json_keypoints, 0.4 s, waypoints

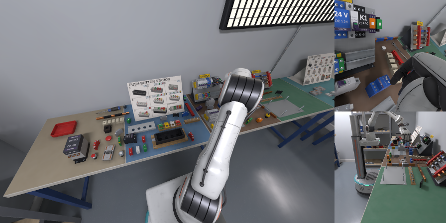R 577 -552 967, 1 1 -100, 46 -89 0, 60, tips 21 11 177, 21 121 178, 9 62 105, -14 57 94, -30 55 84. Base. Head -19 45. Camera 18 128 1588, 67 -23 -71, -32 -95 0
{"arm": {"points": [575.4, -553.2, 1086.9, 558.3, -516.9, 967.0, 595.3, -587.6, 966.9], "thumb": [21.3, 10.7, 176.5], "index": [21.1, 121.5, 177.6], "middle": [8.9, 62.2, 105.0], "ring": [-14.1, 57.3, 93.6], "little": [-30.2, 55.2, 84.4]}, "base": [0.0, 0.0, 0.000], "head": [-0.329, 0.784]}

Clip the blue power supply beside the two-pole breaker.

{"arm": {"points": [599.9, -595.6, 1080.9, 598.8, -556.0, 960.8, 600.7, -635.6, 961.0], "thumb": [21.3, 10.3, 176.6], "index": [21.2, 121.3, 177.7], "middle": [8.9, 62.4, 104.4], "ring": [-14.2, 57.4, 93.7], "little": [-29.6, 55.3, 83.9]}, "base": [-0.1, -0.1, 0.000], "head": [-0.327, 0.784]}
